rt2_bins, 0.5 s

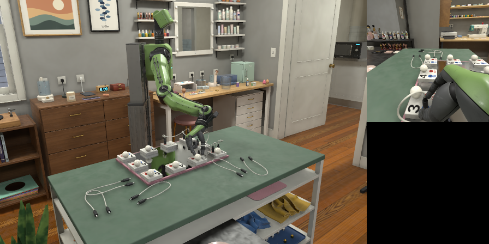R 324 -787 887, 23 -55 -81, -86 -51 10, 12, tips 16 27 125, 15 66 125, 7 43 71, -10 40 64. Base. Camera 350 -2027 1415, -7 95 -29, 100 7 -2

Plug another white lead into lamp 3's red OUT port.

0 123 141 157 118 145 124 222 128 128 128 128 128 128 128 128 130 128 128 128 128 128 128
